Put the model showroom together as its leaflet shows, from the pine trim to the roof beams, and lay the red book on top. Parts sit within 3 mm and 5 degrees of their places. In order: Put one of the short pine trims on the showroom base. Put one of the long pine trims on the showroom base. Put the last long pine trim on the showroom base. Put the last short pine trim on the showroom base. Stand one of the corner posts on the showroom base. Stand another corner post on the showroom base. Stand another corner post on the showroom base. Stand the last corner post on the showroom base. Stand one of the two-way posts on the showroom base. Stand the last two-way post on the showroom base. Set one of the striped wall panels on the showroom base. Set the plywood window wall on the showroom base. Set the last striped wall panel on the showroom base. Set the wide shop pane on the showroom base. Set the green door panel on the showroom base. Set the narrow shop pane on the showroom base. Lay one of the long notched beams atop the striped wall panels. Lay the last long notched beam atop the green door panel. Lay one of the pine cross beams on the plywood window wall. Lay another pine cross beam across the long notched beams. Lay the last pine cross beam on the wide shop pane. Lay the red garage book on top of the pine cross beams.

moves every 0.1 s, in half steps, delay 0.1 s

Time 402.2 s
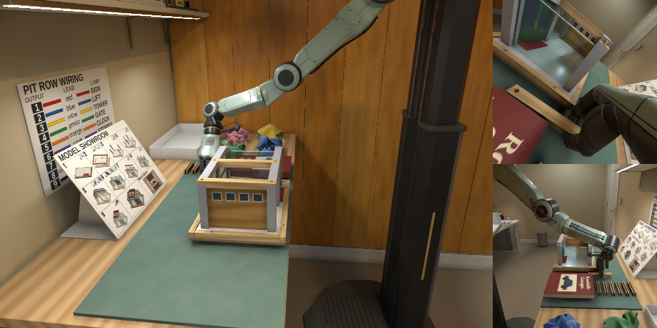C521 R465636575500600500487500401019t520535649i530573650m508573650r487549578e540545579

R502464500i499487496m499487495r500500497
R500472500i499487496r500500497
R498484498t502525492r500500497
Rr500501497
R500500500m500487494r500501497
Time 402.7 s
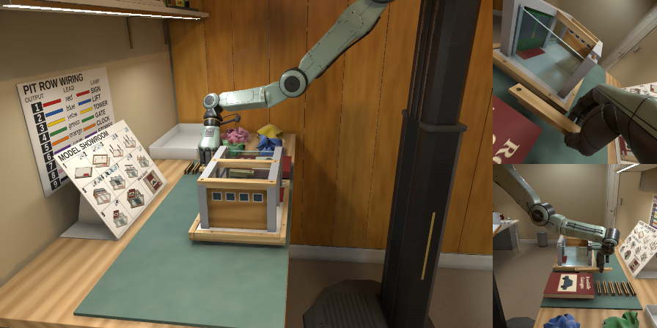C521 R465628575499600500486500401018t520536649i531573650m508573650r487548573e542548578

hold
Rt502526491r500501497
hold
hold
R500482498r500502499
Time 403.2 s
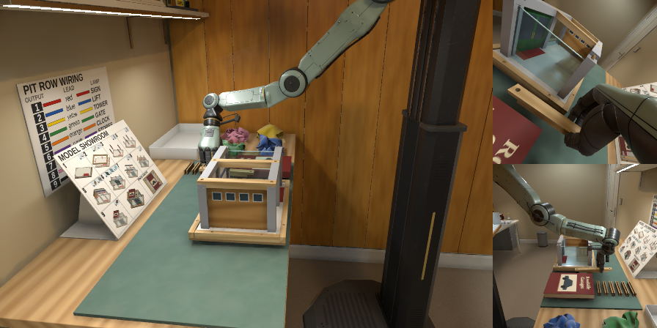C521 R466629575500600500486500401018t520536649i531573650m509573650r487550569e542548578

R498460494
R498438490
R498420488498500498500
R496410488
R496406490
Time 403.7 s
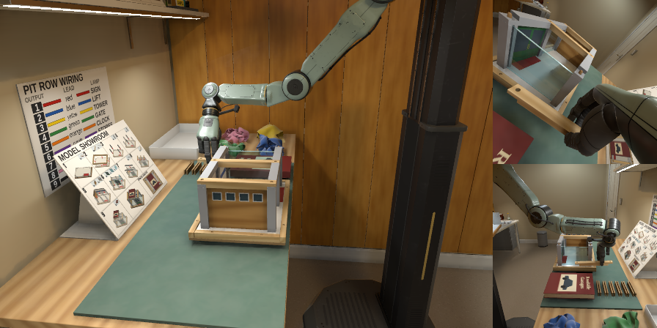C521 R465613573499600500486499401018t520536649i531573650m509573650r487552568e545550576

R496408490498502498500
R496414488
R498432490
R498452494
R498476498
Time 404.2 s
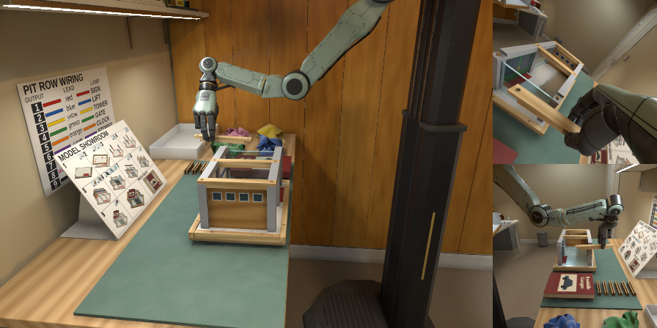C521 R464591570500600499486499401018t520536649i531573650m509573650r487552568e543549575

hold
hold
B499500500
B491500500
B478500499
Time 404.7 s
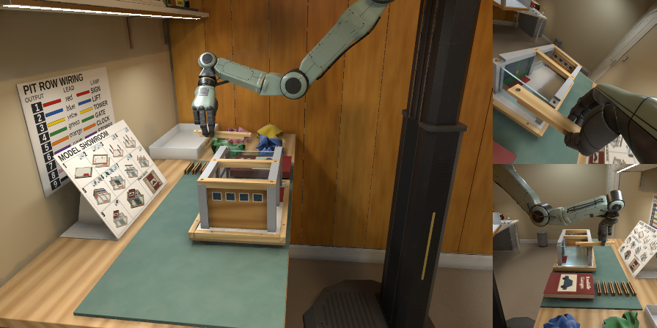C521 R464589570500600499486499401018t520536649i531573650m509573650r487552568e544549575

B466500499
B460500499
B462500499
B471500499
B485500499
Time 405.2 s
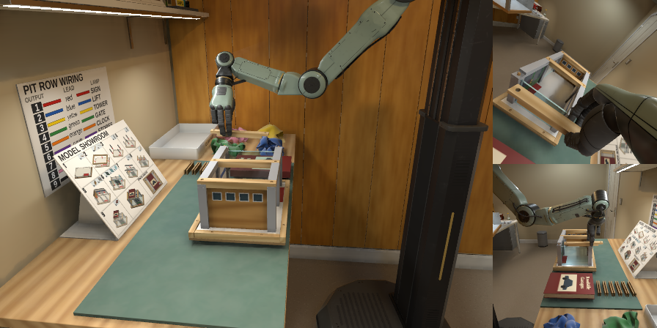C521 R484588569500600499485499401018t520536649i531573650m509573650r487552568e563549574

hold
hold
hold
hold
hold
